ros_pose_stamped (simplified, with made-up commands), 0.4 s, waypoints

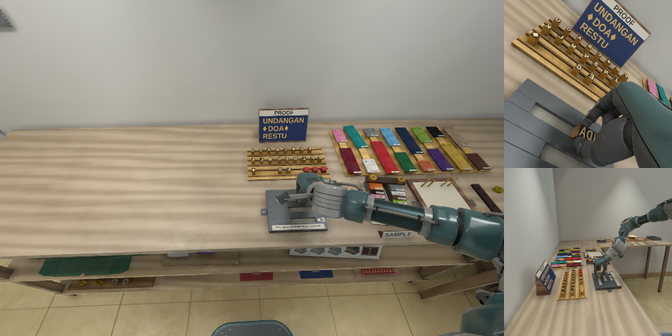R 494 -183 36, 10 1 -99, 99 -3 10, 6, tips 15 31 124, 16 60 125, 6 45 62, -10 42 56, -22 42 51. Base. Camera 128 -8 652, 62 -3 -78, -5 -100 0
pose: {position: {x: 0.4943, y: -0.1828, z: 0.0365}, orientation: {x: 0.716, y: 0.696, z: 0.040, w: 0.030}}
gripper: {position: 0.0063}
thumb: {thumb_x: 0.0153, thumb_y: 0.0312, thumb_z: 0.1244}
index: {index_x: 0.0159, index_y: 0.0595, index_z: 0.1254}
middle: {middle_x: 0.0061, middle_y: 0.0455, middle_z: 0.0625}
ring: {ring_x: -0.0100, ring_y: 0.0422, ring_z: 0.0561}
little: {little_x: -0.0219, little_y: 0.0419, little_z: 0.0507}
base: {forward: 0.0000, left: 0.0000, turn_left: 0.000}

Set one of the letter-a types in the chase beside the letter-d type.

pose: {position: {x: 0.4980, y: -0.1839, z: 0.0334}, orientation: {x: 0.717, y: 0.697, z: 0.000, w: -0.011}}
gripper: {position: 0.0000}
thumb: {thumb_x: 0.0162, thumb_y: 0.0426, thumb_z: 0.1213}
index: {index_x: 0.0170, index_y: 0.0485, index_z: 0.1223}
middle: {middle_x: 0.0061, middle_y: 0.0455, middle_z: 0.0624}
ring: {ring_x: -0.0105, ring_y: 0.0417, ring_z: 0.0567}
little: {little_x: -0.0215, little_y: 0.0419, little_z: 0.0505}
